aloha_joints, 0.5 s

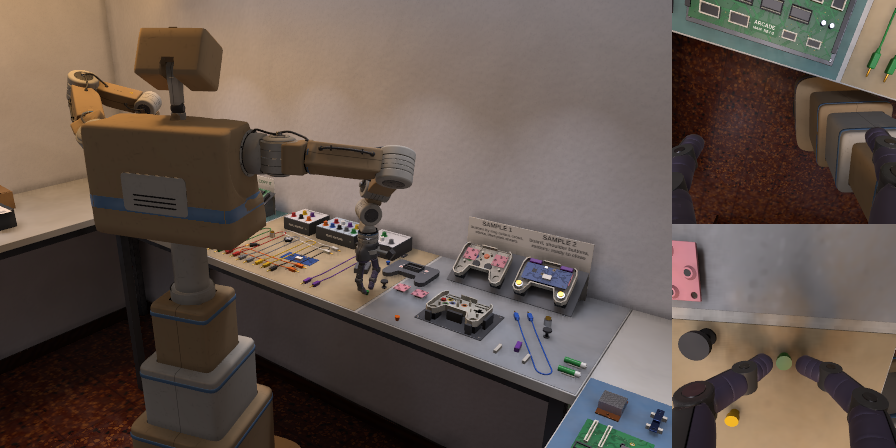R joints 87 86 -121 121 -60 -17 -42, 206 -464 25, 0 0 -100, -96 30 0, 18, tips 0 -17 146, 0 17 147. L joints 127 47 -125 127 -70 15 -105, 316 314 202, 0 0 -100, 0 -100 0, 126, tips 0 75 146, 0 -74 147. Torso joints 586. Base. Camera -1263 -894 793, 88 32 -35, 34 -94 0
[2.209, 0.825, -2.179, 2.217, -1.227, 0.259, -1.833, 1.00, 0.000, 0.075, 0.146, 0.000, -0.074, 0.147, 1.515, 1.494, -2.104, 2.107, -1.046, -0.299, -0.737, 0.14, 0.000, -0.017, 0.146, 0.000, 0.017, 0.147, 0.586, 0.000, 0.000, 0.000]

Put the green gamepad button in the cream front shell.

[2.210, 0.824, -2.179, 2.217, -1.227, 0.259, -1.833, 1.00, 0.000, 0.075, 0.146, 0.000, -0.074, 0.147, 1.495, 1.485, -2.113, 2.090, -1.014, -0.306, -0.751, 0.00, 0.000, -0.012, 0.145, 0.000, 0.012, 0.146, 0.586, 0.000, 0.000, 0.000]
